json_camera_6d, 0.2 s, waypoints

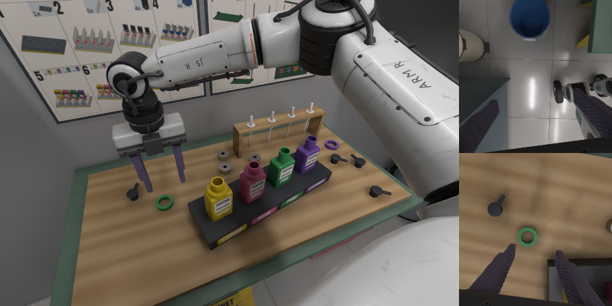R -155 68 515, 1 75 66, 93 -25 27, 68. L -400 386 182, 0 75 67, 85 -35 40, 128. Base. Head -32 42. Camera 507, 0 -75 -67
{"right": {"position": [-0.155, 0.068, 0.515], "rotation": [-0.371, -0.612, 0.698, 0.929, -0.251, 0.273], "gripper": 0.068}, "left": {"position": [-0.400, 0.386, 0.182], "rotation": [-0.530, -0.566, 0.632, 0.848, -0.353, 0.396], "gripper": 0.128}, "base": [0.000, 0.000, 0.000], "head": [-0.559, 0.729]}

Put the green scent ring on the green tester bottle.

{"right": {"position": [-0.173, 0.091, 0.537], "rotation": [-0.371, -0.619, 0.692, 0.929, -0.245, 0.279], "gripper": 0.068}, "left": {"position": [-0.400, 0.386, 0.182], "rotation": [-0.530, -0.565, 0.632, 0.848, -0.354, 0.395], "gripper": 0.128}, "base": [0.000, 0.000, 0.000], "head": [-0.558, 0.729]}
